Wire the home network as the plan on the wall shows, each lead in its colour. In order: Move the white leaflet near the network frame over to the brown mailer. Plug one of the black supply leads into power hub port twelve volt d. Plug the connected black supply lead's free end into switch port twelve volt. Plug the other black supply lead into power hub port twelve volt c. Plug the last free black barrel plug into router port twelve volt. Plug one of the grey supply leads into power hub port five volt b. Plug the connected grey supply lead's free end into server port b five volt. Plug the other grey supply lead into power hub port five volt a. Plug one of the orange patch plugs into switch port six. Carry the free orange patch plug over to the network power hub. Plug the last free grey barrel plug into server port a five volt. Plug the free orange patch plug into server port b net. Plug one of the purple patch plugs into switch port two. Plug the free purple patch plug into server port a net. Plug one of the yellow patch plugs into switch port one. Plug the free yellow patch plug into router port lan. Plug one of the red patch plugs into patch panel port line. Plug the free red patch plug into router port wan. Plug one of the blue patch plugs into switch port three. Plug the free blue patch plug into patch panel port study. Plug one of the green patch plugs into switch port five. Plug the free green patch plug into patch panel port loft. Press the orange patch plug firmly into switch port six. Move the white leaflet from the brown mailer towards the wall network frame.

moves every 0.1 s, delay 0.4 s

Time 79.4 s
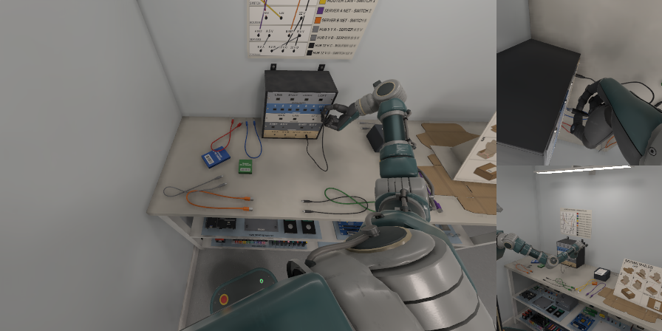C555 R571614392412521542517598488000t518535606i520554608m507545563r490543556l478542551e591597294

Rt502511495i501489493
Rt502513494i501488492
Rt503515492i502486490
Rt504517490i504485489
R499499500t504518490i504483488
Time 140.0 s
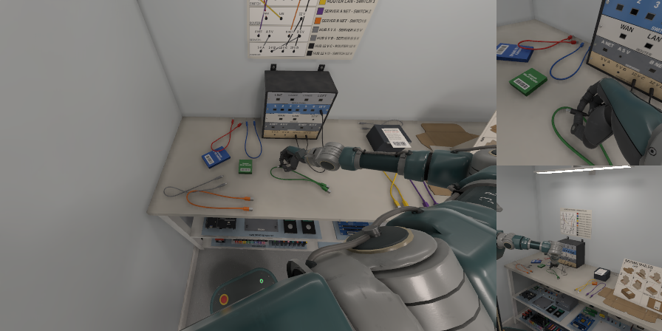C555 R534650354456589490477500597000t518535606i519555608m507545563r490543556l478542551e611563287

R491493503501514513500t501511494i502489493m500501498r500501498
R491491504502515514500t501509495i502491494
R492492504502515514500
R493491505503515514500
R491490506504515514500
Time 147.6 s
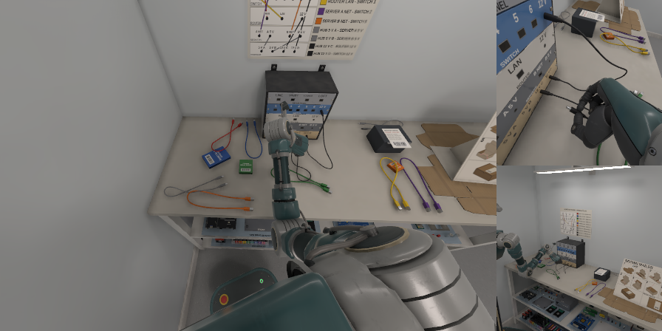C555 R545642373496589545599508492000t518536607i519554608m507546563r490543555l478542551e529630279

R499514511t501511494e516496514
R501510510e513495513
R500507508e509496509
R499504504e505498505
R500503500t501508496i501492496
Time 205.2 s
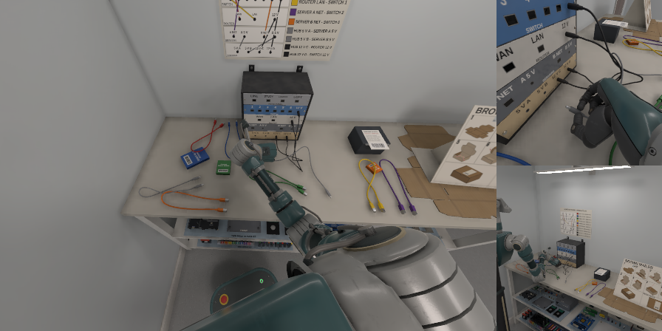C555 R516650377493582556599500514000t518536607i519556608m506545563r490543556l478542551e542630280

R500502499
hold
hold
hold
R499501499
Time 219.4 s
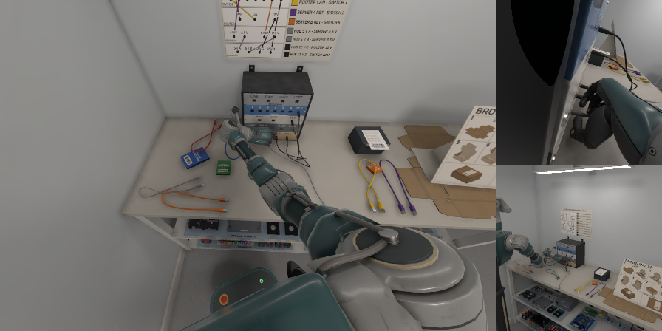C555 R521650395532586540594468493008t517530606i518564608m506543572r490540562l478540556e522613305

R496493484
R498495489
R499498495
hold
hold
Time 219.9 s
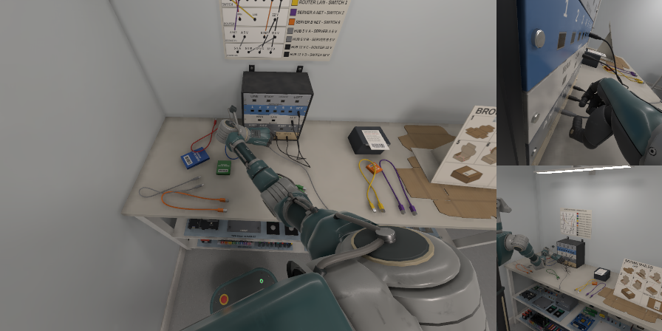C555 R519646390532586540595468493009t517530606i518564608m506544574r490540566l478539559e524616302

R498498486502496503500t500497500i500502500
R498497470504491506500
R498497456506488509500
R497496450506486511500
R496497447506485512500e537523451
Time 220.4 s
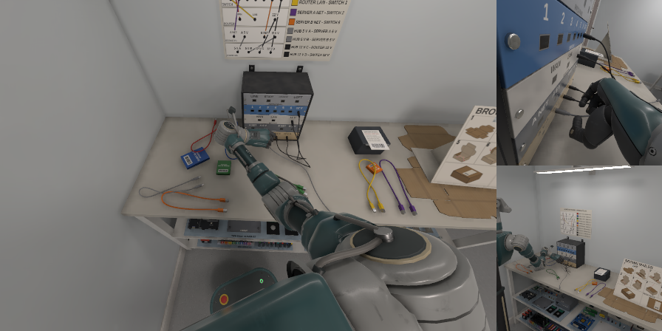C555 R518645387532586540594468493009t517530606i518564608m506544574r490540566l478539559e524618300

R496497447506485512500e539517450
R499497448505485512500e540511449
R503498449505485512500e542506447
R509499452504485513500e548499446
R515500456503485512500e553491448
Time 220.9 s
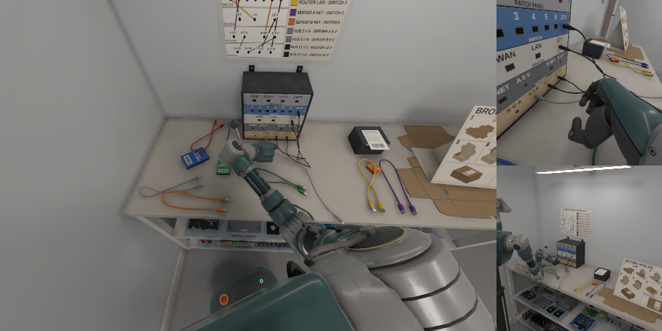C555 R516643367508585552598484511013t518528606i518566608m506544574r490540566l478539559e539631279

R519499463498486510500e553484459
R521500470493487507500e549480472
R522500477489487503500
R524501481486487501500
R526501484484487500500
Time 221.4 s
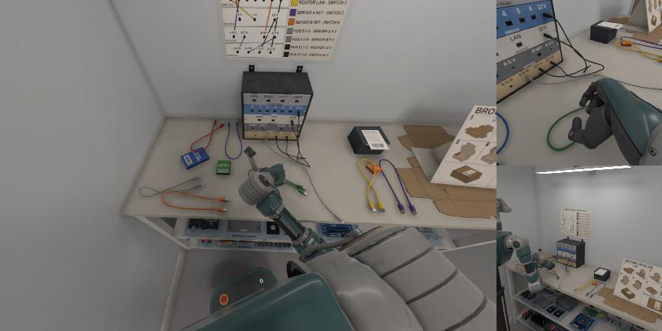C555 R518643343475579556593503536013t518528606i518566608m506544574r490540566l478539559e562632252

R529501486484487499500
R532502487484487498500e539469500
R534502488484487498500e538466499
R536503489484487497500e535466498
R537503488485487497500e530466497
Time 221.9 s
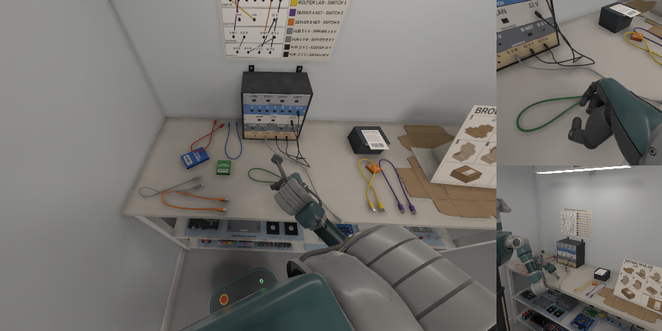C555 R529643330459585532582519554013t518528606i518566608m506544574r490540566l478539559e584621244

R538504488485487497500e525468497
R537503488485487496500
R533503490485487496500
R528502491485488495500
R524501491487489494500
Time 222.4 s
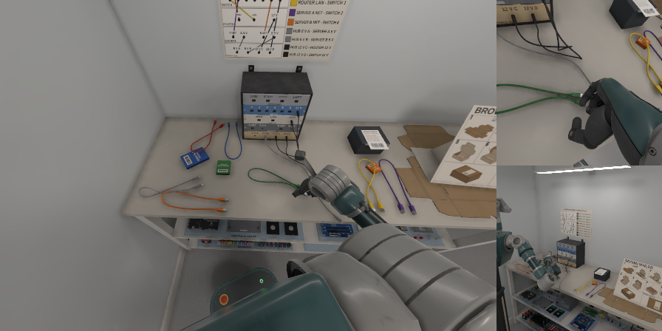C555 R547645322459591498569532565013t518528606i518566608m506544574r490540566l478539559e601605243

R523499488491489492500
R527496481500492489500
R530492474509495487500e492501447
R529488468514497486500e478513428
R525486468515497486500e467515425
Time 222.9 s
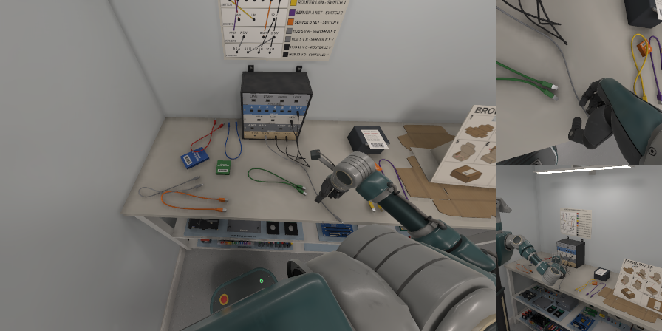C555 R564646316470589467557545569013t518528606i518566608m506544574r490540566l478539559e610593244

R520488472515497486500e461512430
R513492482512497489500e466507448
R506497492506498494500e481503474
Re495501493
hold
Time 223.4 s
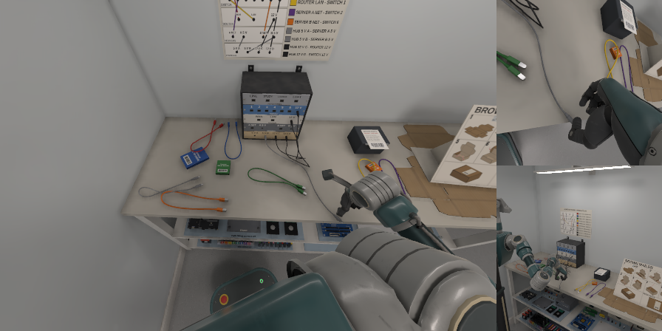C555 R579642304492597477557523579013t518528606i518566608m506544574r490540566l478539559e603593220

hold
hold
hold
R498500501
R498501501
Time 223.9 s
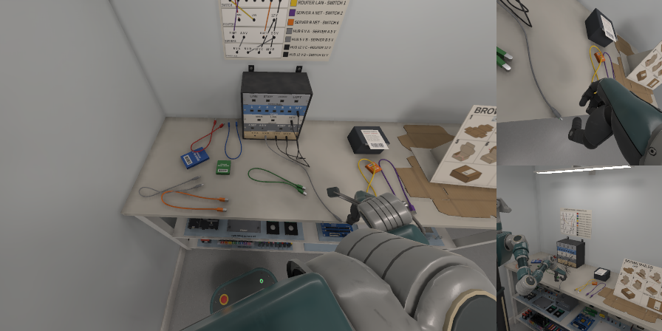C555 R583640300503599488556509582013t518528606i518566608m506544574r490540566l478539559e594595206

hold
hold
hold
R496508501502499499500e489509495
R493518503504498498500e476520490
R490527504505496498500e463528486
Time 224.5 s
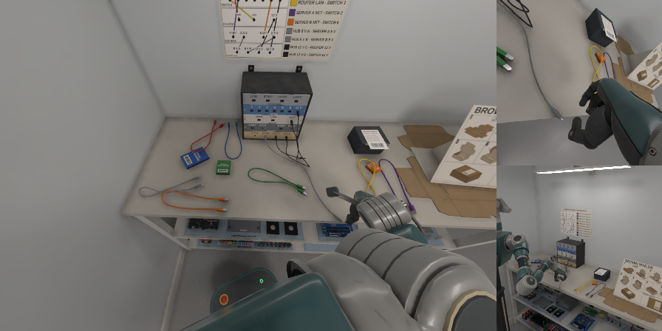C555 R583641300503599488556509582013t518528606i518566608m506544574r490540566l478539559e594596207

R489530504505496498500e464523487
R491526503504497498500e475514491
R494520502503498499500
R497515501
R498512500
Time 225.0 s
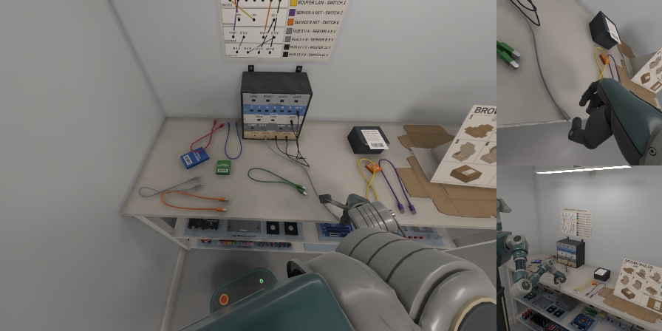C555 R580648302505600493553503585013t518528606i518566608m506544574r490540566l478539559e586602204

R499508501
R499506500
R499503500
hold
Ri499501501
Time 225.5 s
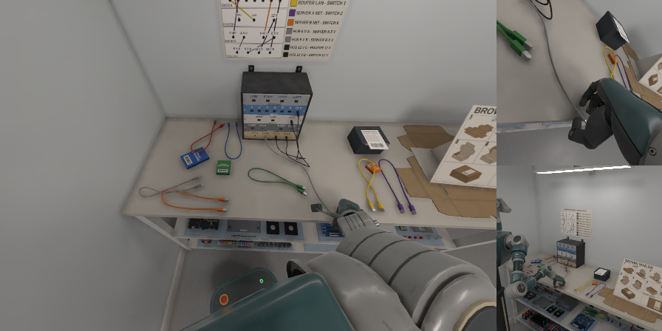C555 R578658303506600497551500586013t518528606i518566608m506544574r490540566l478539559e578607201

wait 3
R499501500t500503500i500499501
Rt500505500i500496501
hold
Rt500503500i500496500
Rt500502500i500496500
Ri500496500
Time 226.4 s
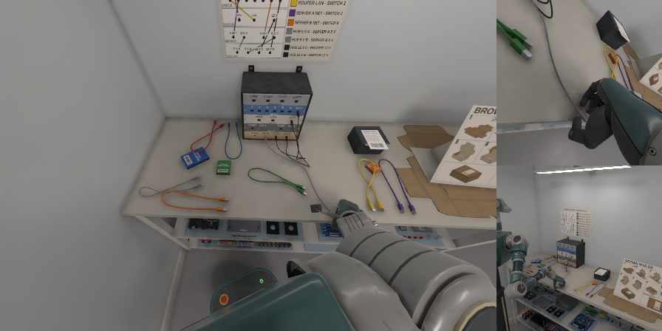C555 R579658303506600497552499586011t518529606i518565607m506544574r490540566l478539559e577607201

Rt500502500i500496501
Rt500503500i500496501
Rt500503500i500496501
Rt500500499i500499499
Rt501504497i501496497m500500498r500501498l501500499
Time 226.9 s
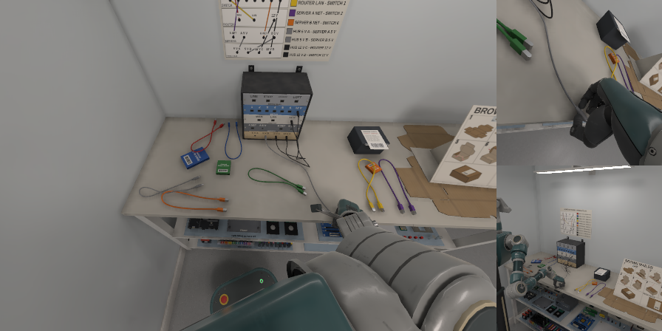C555 R579658303506600497552499586003t517534606i518559607m506544574r490540566l478539559e577607201

Rt501508495i501492495m500500497r500500497l501500497
R499500499t501509495m500500497r500500497
R499496499t501509496i501492497m500500497r500500497l501500497
R499491501500499500500m500500497r500500497
R498486507499497500500t502510496i502491496m500500497r500500497l500501498
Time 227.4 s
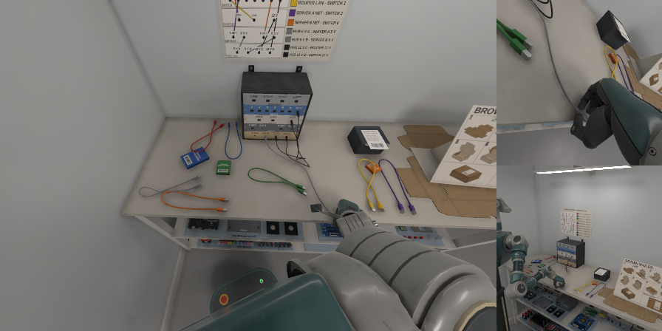C555 R579658303506600497552499586000t518535605i519557606m507544573r490540565l479539559e577607201

R499485514498494500500m500500497r500500497l500500498
R499486527496489501500t502511495i502491495m500500497l500500498
R499488538494484502500i501490495m500500497r500501498l500501498
R500489549493482502500e545493561
R500490551494481502500i500490494m500501498r500501498l500501499e540490563
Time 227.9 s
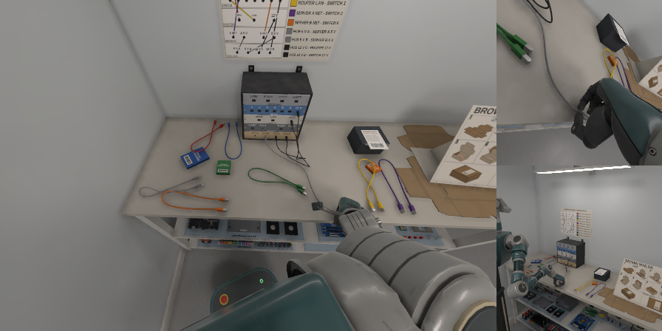C555 R579655304506600496549500587000t517536606i519555607m507544568r490540560l479540554e579607202

R499492541496481502500e529487547
R499495526499481501500e519485526
R499497516501480501500m500500499r499501499l500501499
R500498514502480501500
R500498516502480501500
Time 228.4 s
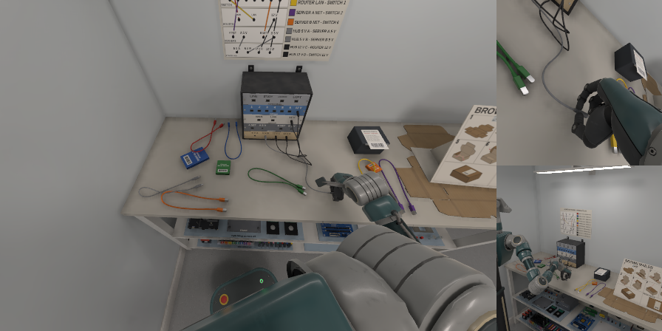C555 R579649324505599488522511597000t517537606i522555608m507545564r490541557l478541552e598604226

R500498518502481500500
R500498520502480500500
R500498521501480501500
R501498522501480501500
R501498522502481501500
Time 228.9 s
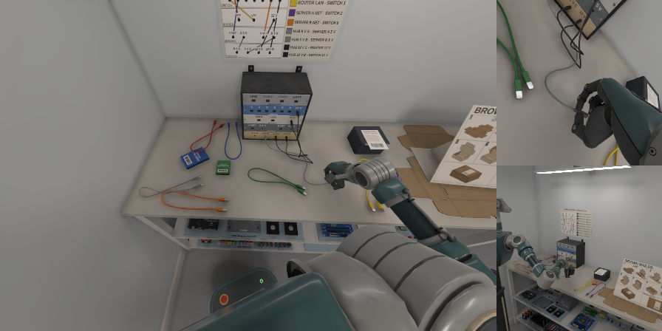C555 R579648334507599491487510599000t517537606i522555608m507545563r490542556l478542551e606596236

R501498521502481501500t504510495i499490493r500501500
R500498521501480500500
R500497522501480500500
R500498521501480501500
R501498521502480501500
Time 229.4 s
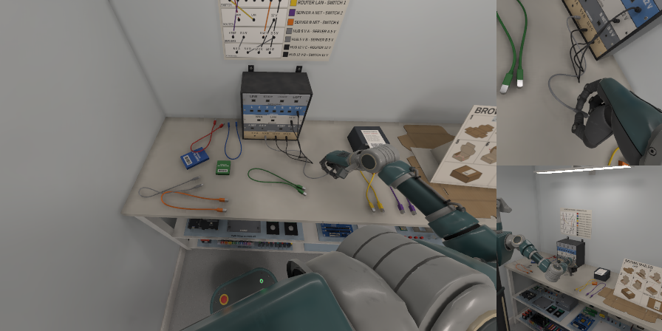C555 R580648345508600496454507588000t517537606i522555608m507545563r490542556l478542551e612588247

R501498520502480500500
R500498517502480500500
R500499511502481501500
R497504502502483502500
R494509494503487502500
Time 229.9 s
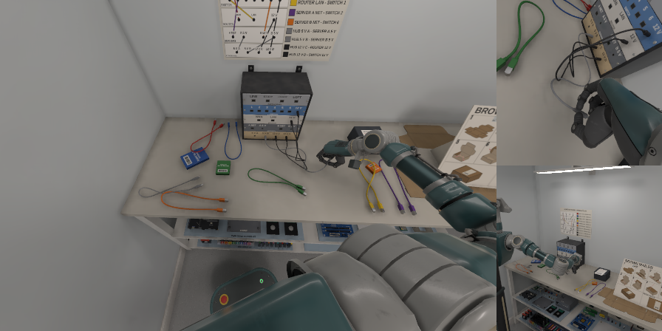C555 R581647357508600502426505567000t518537606i521555608m507545563r490543556l478542551e613582262

R495515493502492502500
R498518498502496502500
R502517505
R504514508
R504510509
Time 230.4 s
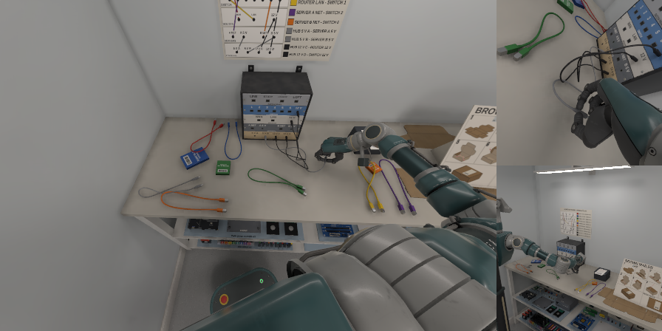C555 R579649360504600507410501543000t518537606i521555608m507545563r490543556l478542551e611584270

R503507506
R501503502t505510495i500489493
R500500500
R499499499500500499500i501490494
hold
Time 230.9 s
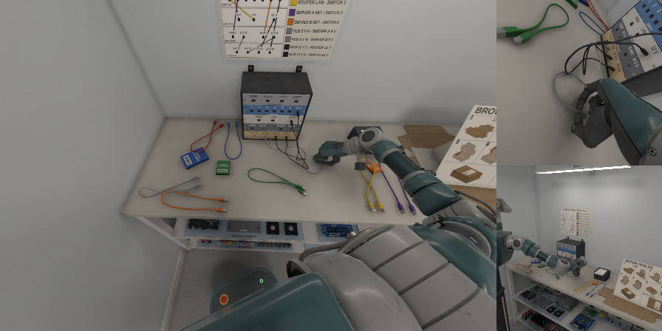C555 R581657363502600508409499541000t518537606i521555608m507545563r490543556l478542551e607589273

hold
hold
hold
R501499498t500511494i502491494
R501498497
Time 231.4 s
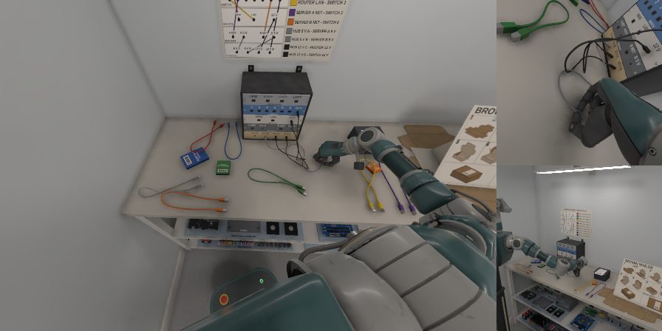C555 R581658364503600508409500541000t521536607i519555608m507545563r490543556l478542551e607590274

hold
R500499498
hold
hold
Rt500508496i501493496
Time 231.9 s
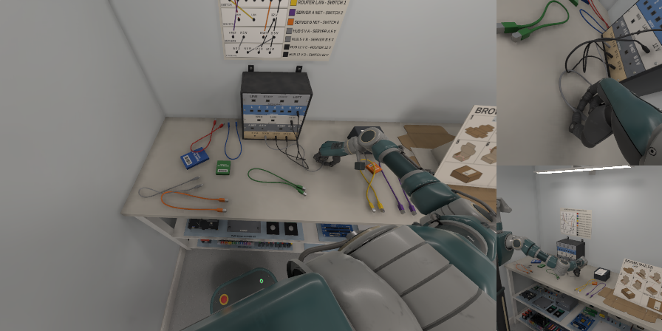C555 R581657363503600508409499541000t521536607i519555607m507545563r490543556l478542551e607590273

Rt500503499i500498499
Rt500499500i500501500
hold
Rt500498500i500502500
Rt500497500i500503500
Rt499494500i499508500m500499504r500498502l500499501
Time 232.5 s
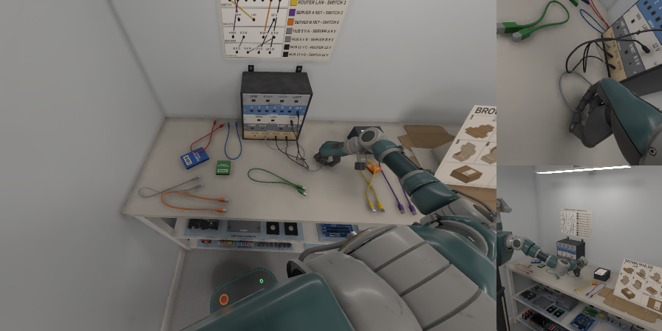C555 R581658363503600508409499541000t521536607i519555608m507545563r490543556l478542551e607590273

Rt498494501i499508500m500499506r500498506l501498505
Rt497496500m500500506r500500505l500499504
Rm500500506r500500503l500499502
R499497499m500500505r500500502l501498503
R499489499r500500502
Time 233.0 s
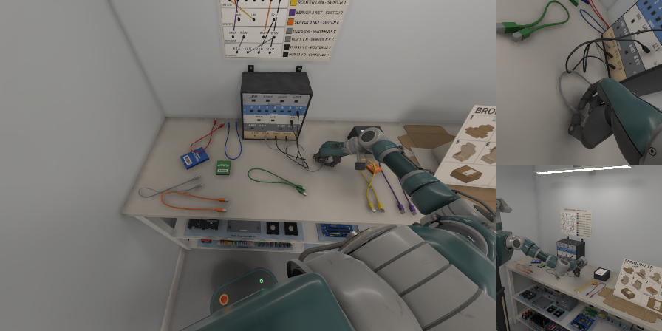C555 R581658363503600508409499541006t521532607i518560608m507544564r490542557l478541551e607590273

R499480499m500500502r500500502
R499475498r500500502l500500501
R500476498r500500502l500501501e507486500
R500484499
Rr500499501l500501501
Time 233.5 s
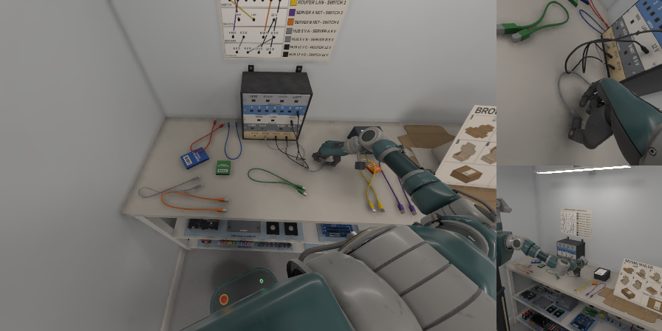C555 R581656363503600508409499541012t518528607i518565608m507544573r490541563l479538557e607589273

Rr500499501
hold
hold
hold
R499499498500505501500
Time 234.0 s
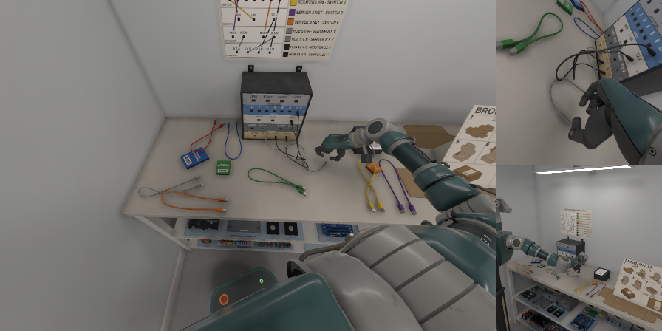C555 R581647363503600508409499541012t518528607i518565608m507544574r490540566l478539559e610584273

R498499497500510502500
R497499496500515503500
R496498497500518503500
R497498497501520503500
R497498497501520503500
R497498496501520503500
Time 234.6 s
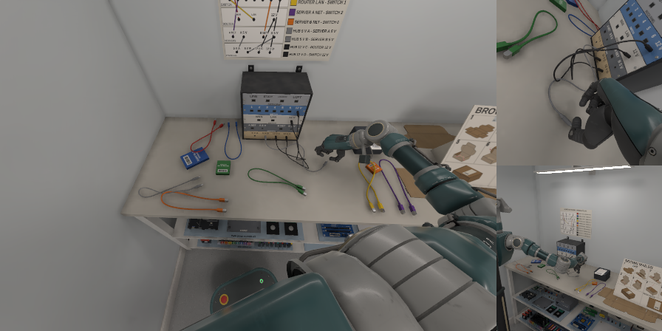C555 R581647363502600508413498550012t518528607i518565608m507544574r490540566l478539559e610584271

R496498497501519503500e504497487
R496499497502519503500e503499487
R497499497502520503500
R497498496502520503500
R496498496502520503500
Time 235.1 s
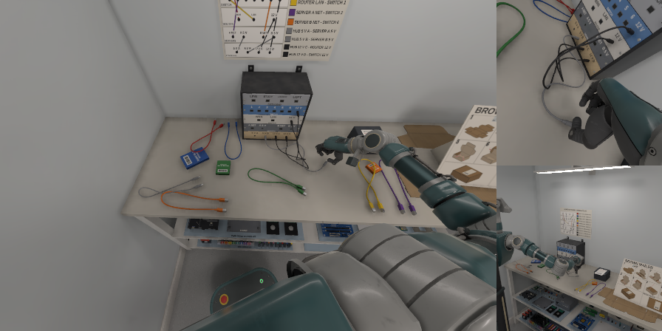C555 R580647362499600508436493576012t518528607i518565608m507544574r490540566l478539559e612584263

R496499496502520503500
R497499497502520502500
R497499497502520502500
R497499497503520502500
R497499496503520502500
